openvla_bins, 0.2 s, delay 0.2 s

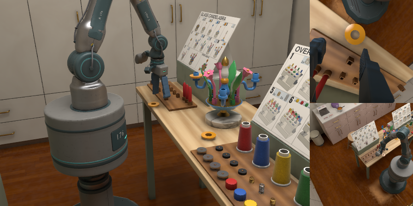R 7 -55 1564, -3 90 43, -57 -37 73, 76. Base. Camera 1330, -5 -93 -36

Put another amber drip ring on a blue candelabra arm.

122 129 125 129 121 125 216 128 128 128
